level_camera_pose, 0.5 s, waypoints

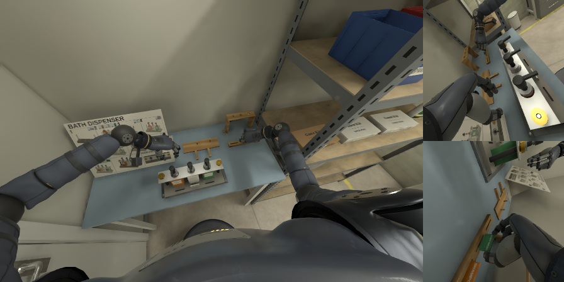R 201 676 490, -13 82 56, -97 1 -23, 26, tips 15 18 124, 14 74 126, 6 43 66, -10 40 59, -21 40 54. L -191 572 314, 0 100 0, -92 0 -40, 34, tips 15 -22 125, 23 -71 126, 6 -71 125, -10 -40 66, -22 -39 60. Base. Camera 729, 0 82 57, 100 0 0
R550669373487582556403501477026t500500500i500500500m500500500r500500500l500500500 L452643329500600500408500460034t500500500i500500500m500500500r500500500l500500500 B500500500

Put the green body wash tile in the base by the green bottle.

R537664348487582556403500477011t501513498i501487498m500501496r499502497l500501498 L452643328500600500408500460034i500499500m500500501r500500499
